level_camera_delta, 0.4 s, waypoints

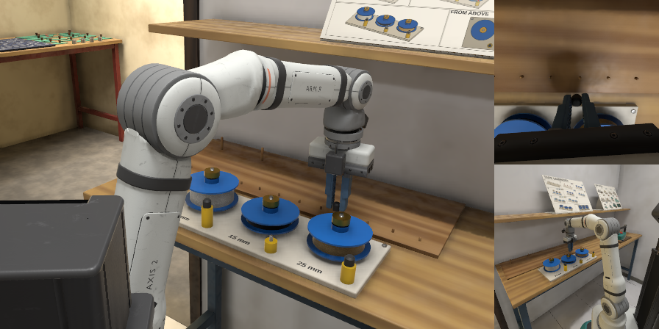R 185 396 781, 3 100 1, 88 -2 -47, 15. Base. Camera 438, 1 38 92, 100 -3 0

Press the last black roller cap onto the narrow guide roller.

R397475421499505502485 B500500500
